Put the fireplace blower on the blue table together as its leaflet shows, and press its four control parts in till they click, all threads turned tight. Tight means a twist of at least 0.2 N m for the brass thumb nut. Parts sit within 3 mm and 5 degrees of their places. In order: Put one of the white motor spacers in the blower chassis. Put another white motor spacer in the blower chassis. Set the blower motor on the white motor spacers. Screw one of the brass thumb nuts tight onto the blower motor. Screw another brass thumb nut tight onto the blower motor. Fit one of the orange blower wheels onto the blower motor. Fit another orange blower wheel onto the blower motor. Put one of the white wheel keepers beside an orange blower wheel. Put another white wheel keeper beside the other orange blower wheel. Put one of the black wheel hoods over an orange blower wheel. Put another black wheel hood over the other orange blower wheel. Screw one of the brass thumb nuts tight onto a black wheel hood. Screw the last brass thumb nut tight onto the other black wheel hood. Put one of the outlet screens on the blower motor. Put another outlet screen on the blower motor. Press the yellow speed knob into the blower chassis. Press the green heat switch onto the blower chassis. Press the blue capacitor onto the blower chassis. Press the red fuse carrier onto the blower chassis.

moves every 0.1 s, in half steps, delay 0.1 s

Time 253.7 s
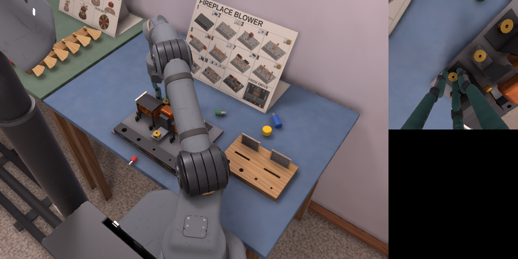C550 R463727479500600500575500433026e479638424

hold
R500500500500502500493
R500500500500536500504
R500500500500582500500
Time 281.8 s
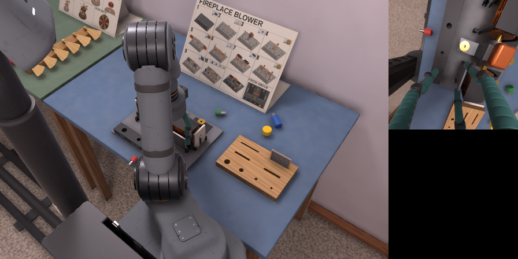C550 R472719424500600500463500593079e473601386

hold
hold
hold
hold
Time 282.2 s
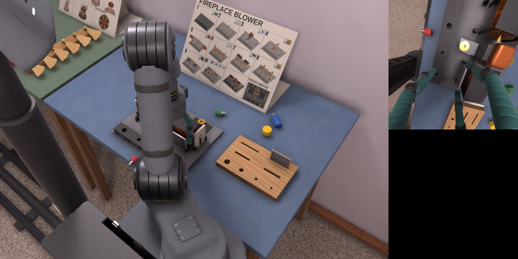C550 R472719424500600500463500593091e473601386

hold
R500476500
R503450499
R512436497
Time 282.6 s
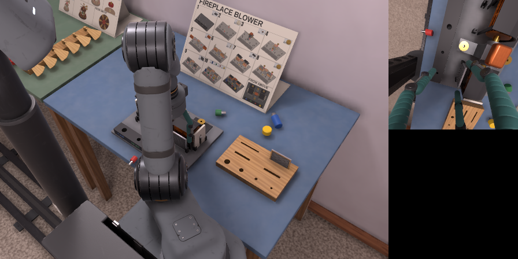C550 R472715424500600500463500593091e473600384

R529436493500500500504
R565452486
R599472477
R616486471
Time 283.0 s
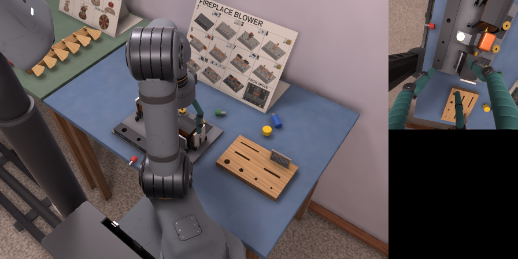C550 R483703422500600501463499593095e478597374

R619494470
R617498469
R615502469
R617504469
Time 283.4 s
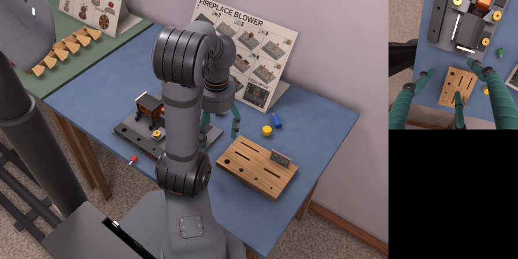C550 R508702415500600501463499593095e490596370

R617504469498500499500
R616506471
R615510470
R610518471
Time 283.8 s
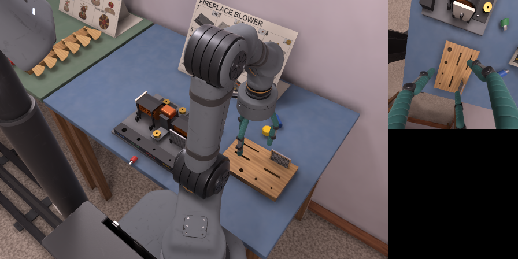C550 R534703409499600500463500593095e504596371

R598526474
R563534483
R531534494
R509522499
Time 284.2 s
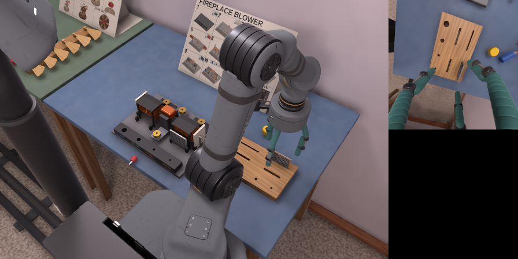C550 R552710404499600500463500593095e519598374

R500506500
hold
hold
hold
